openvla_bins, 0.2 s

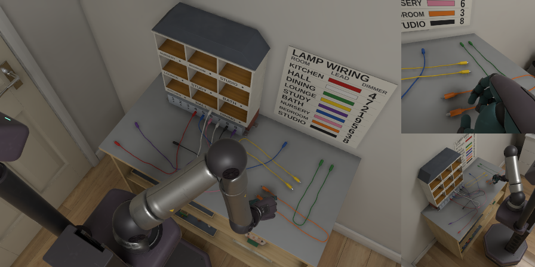R 226 252 1336, -6 4 100, 98 -20 6, 10, tips 18 29 107, 18 65 108, 6 43 74, -10 40 66, -21 39 59. Base. Camera 1327, -5 -52 -85

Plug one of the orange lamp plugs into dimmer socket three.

131 131 135 128 124 123 27 128 128 128 128 128 128 128 128 128 128 128 128 128 128 128 128 128 128
